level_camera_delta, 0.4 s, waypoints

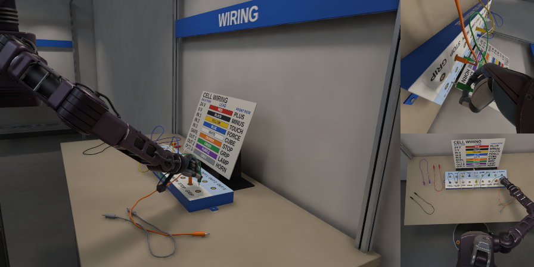R 17 380 913, 86 48 19, -22 0 98, 2, tips 15 29 90, 15 49 91, 6 38 52, -8 36 46, -18 35 42. Base. Camera 481, 1 25 97, 100 -3 0

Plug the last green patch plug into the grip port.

R498510501500500500498t501508496i501493496m500500501r500500500l500500501 B500500500
